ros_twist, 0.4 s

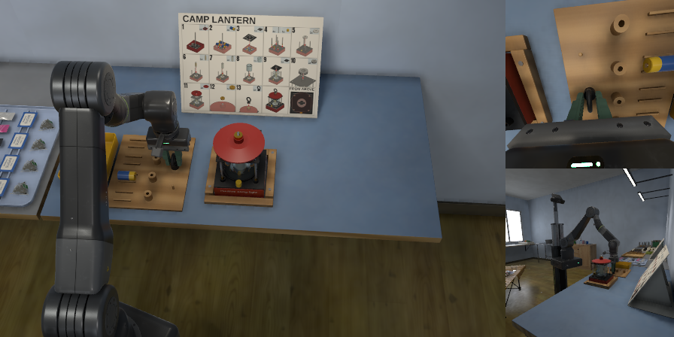R 605 125 816, 0 0 -100, -31 95 0, 22. Camera -192 -496 2067, 55 26 -80, 39 -92 -3

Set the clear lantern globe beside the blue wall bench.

twist: {linear: {x: 0.000, y: -0.001, z: 0.001}, angular: {x: 0.00, y: 0.00, z: 0.00}}
gripper: {position: 0.041}
